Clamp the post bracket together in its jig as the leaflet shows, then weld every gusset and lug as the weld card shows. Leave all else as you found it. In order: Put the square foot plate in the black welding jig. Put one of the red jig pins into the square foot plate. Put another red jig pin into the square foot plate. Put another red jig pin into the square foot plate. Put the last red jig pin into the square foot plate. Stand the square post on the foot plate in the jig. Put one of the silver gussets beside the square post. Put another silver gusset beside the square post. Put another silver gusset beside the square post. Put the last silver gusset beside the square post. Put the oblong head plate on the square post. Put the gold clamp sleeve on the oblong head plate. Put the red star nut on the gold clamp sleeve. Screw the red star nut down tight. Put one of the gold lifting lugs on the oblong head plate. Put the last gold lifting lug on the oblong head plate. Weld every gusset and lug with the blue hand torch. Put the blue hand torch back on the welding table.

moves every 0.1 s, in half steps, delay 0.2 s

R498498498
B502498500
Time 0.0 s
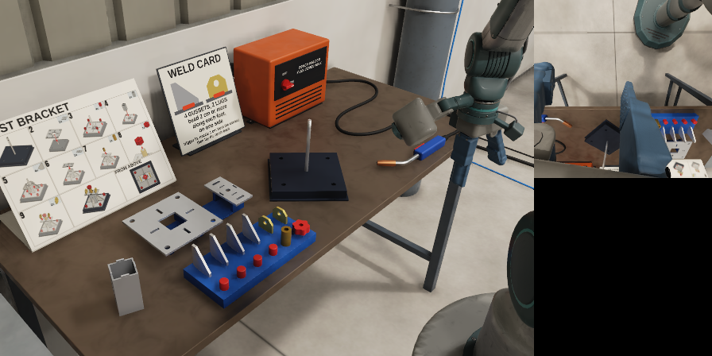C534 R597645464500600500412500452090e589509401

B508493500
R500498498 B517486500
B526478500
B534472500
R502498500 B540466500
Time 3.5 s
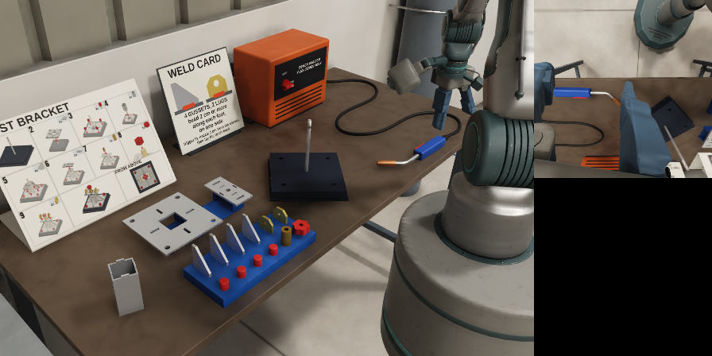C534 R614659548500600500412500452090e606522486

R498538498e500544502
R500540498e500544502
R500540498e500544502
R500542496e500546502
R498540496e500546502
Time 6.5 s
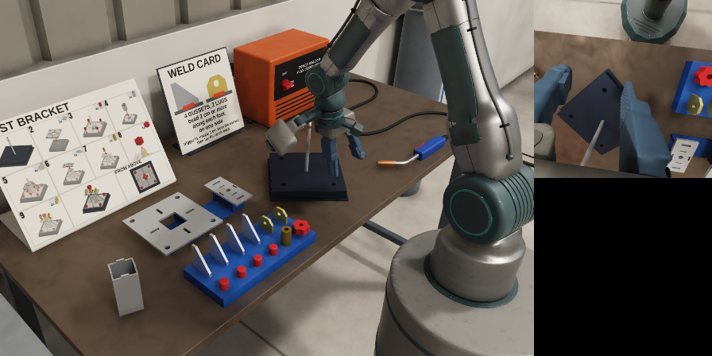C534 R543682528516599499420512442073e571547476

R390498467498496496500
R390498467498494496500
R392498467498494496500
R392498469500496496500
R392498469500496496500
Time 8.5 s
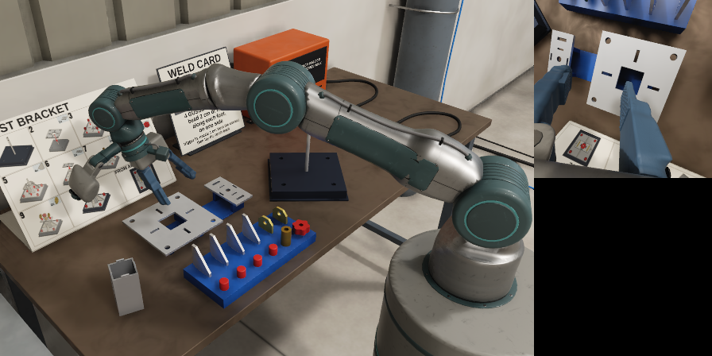C534 R444684500535594503433527431073e509601466

hold
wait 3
R506494498
R508494498
hold
hold
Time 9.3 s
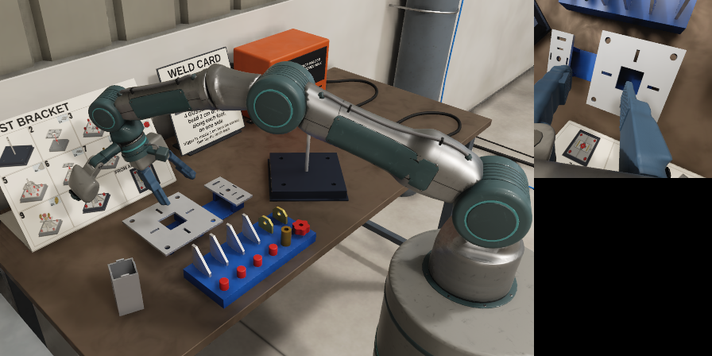C534 R445684500535594503433527431073e509601466

hold
R508508500
R514522503
R520534503
R522540505
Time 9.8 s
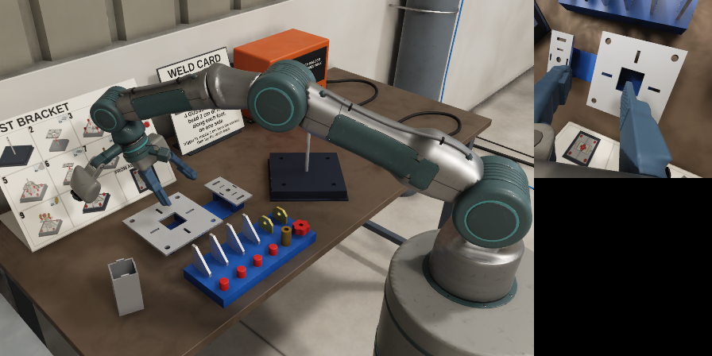C534 R446685500535594503433527431073e509600466

R522542505500500502500
R522542505
R520538503
R520536501
R518532501
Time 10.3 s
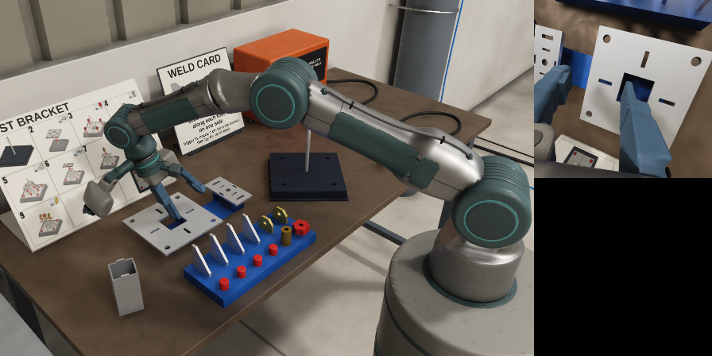C534 R450696502534594503433526431073e510600467

R516526501
R514518503
R510510501
R506502500
hold
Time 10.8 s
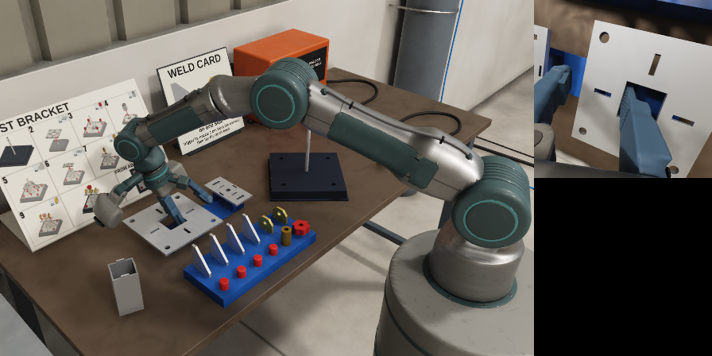C534 R454704502534594503433526431073e510600468

hold
R504498498500500500460
R504498498500500500460
R502498500500500500460
R502496500500500500460
R502496500500500502490
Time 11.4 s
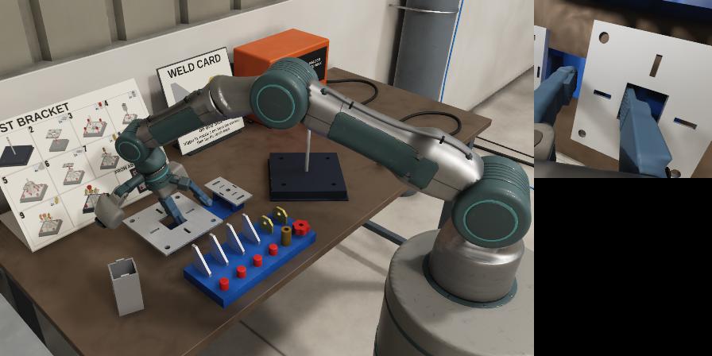C534 R454705502534594503433527431059e511600468

R502496500500500502490
R502496500500500502490
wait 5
R502478500
R504458498
R514428497498502502500
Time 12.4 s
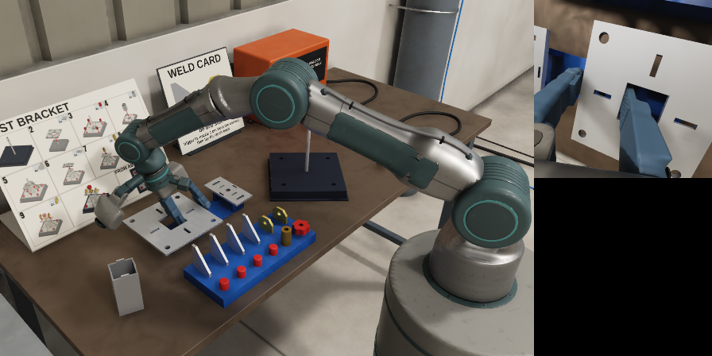C534 R454705502535594503433527431059e510600468

R531404492498504502500
R547398491500508502500
R557404491500510502500
R564416498498510502500
R568426508498512500500
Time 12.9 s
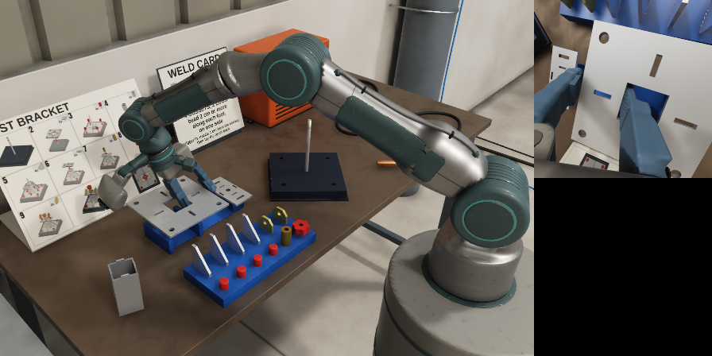C534 R458691502535594503432527432059e517586467

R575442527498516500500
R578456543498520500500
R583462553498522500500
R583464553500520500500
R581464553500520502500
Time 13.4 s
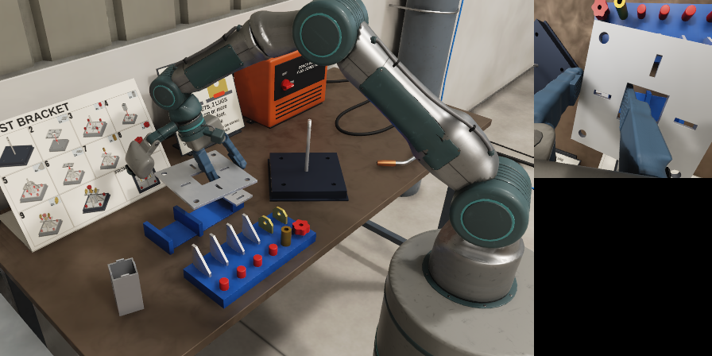C534 R475675504535594499424527441059e530569468

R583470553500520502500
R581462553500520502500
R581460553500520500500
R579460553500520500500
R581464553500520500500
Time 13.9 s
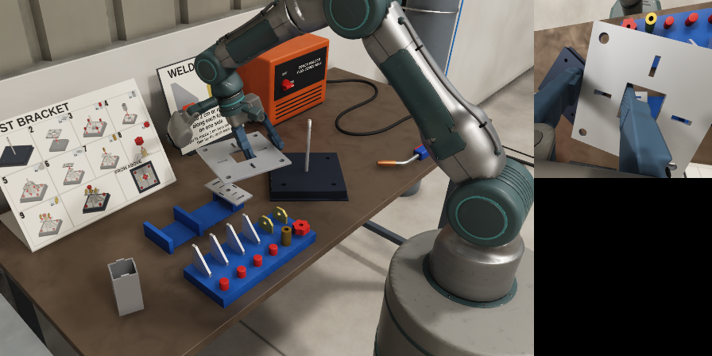C534 R496669518533594492414527456059e544560475

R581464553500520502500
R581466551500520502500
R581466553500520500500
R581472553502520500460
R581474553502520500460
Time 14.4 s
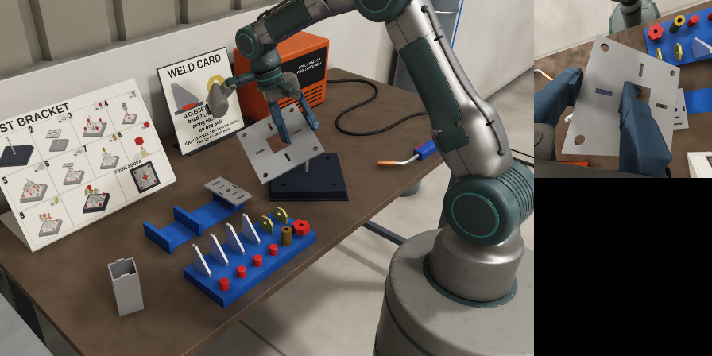C534 R519660533531594485407527474059e556555480

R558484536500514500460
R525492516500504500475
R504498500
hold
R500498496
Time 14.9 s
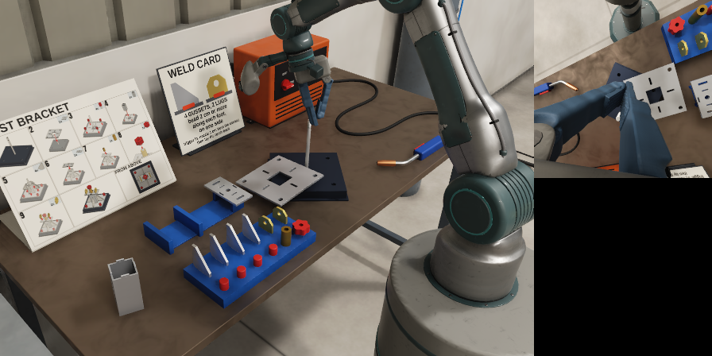C534 R535655544528594481404526487000e565554485

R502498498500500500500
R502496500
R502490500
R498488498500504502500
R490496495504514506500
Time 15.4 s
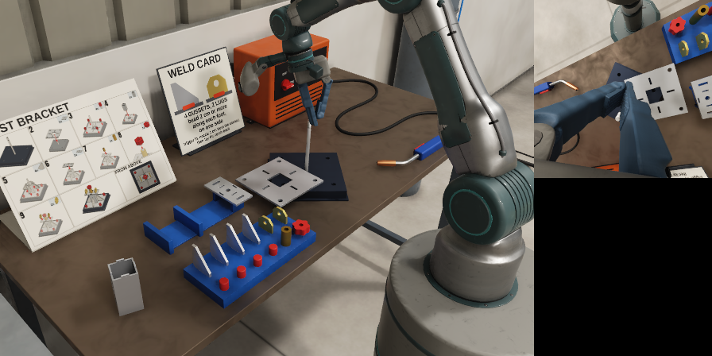C534 R535655544529594481405526486000e564554484

R482512493505524512500
R468540492511540519500
R458564491517556525540
R452582491522566527540
R450588493527568526540
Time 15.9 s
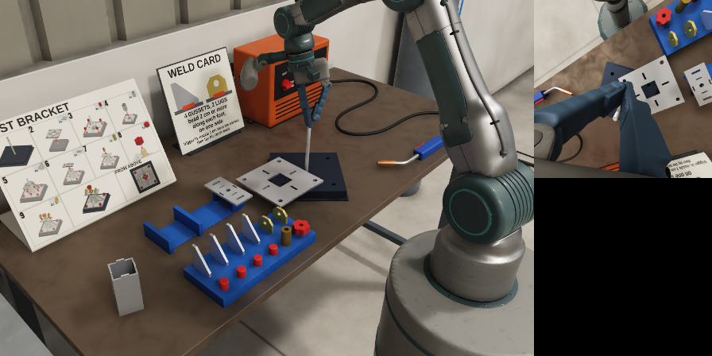C534 R531658543518597481402519504000e566553484

R452588495529566522540
R456582495529562518540
R466570496525550514527
R478556497517536509500
R490536497510518505500
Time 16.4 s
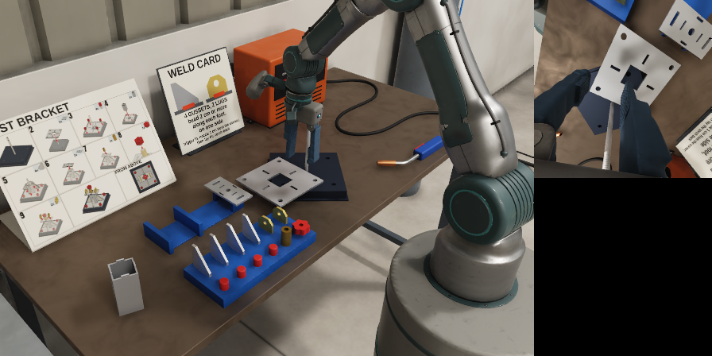C534 R518680542492600501420493559060e564553483

R498518498504506500500
R500506498
hold
hold
hold
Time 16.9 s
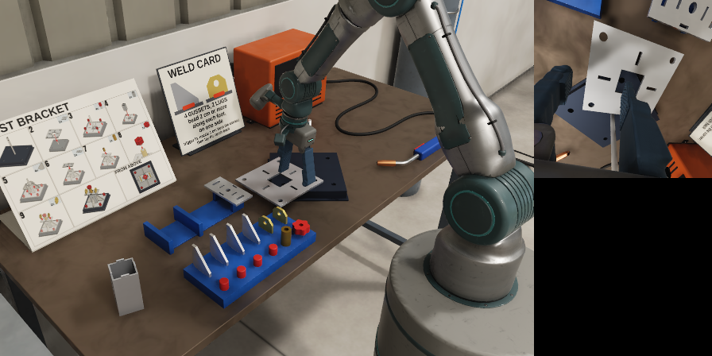C534 R515689542490599511431485571072e561555484

hold
hold
hold
R500498498
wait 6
R502508498
R502520498
R502532500
R502534500
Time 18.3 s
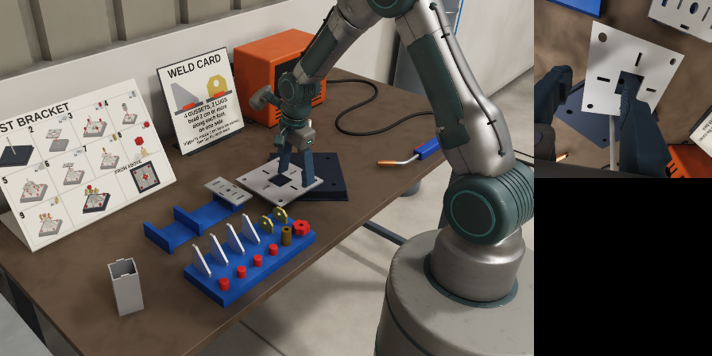C534 R515691542490599511431485571072e560555484

R504530500
R504522498
R504516496
R504512496
R504508496
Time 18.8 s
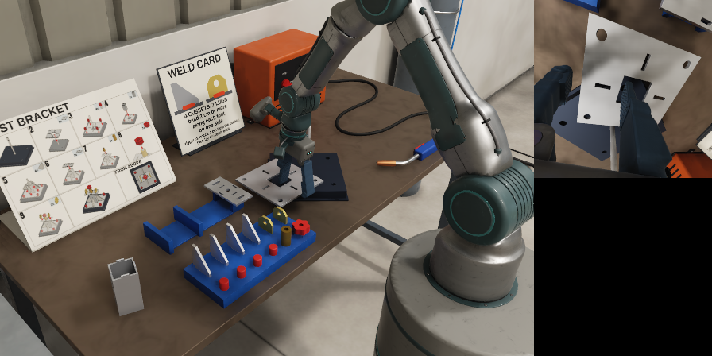C534 R515698542490599510431485571072e557560488

R502504498
R502502498
hold
hold
R502502498500502500460
R502502498500502500460
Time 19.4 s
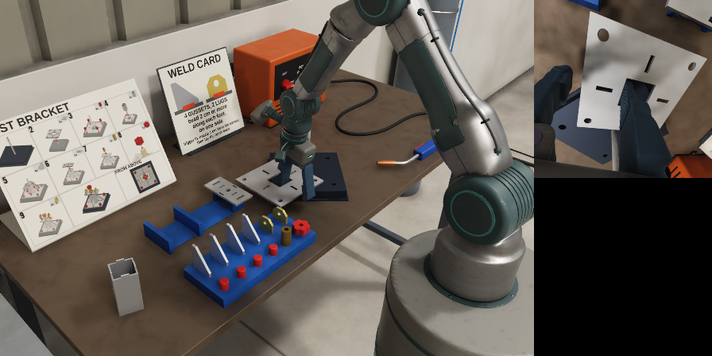C534 R516700541490599511431485571072e557561489

R502502498500500500460
R502502498500500500460
R502502498500500500490
R502502498500500500490
R502502498500500500490
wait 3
R502498498
R502494498
R500484496
R498476494
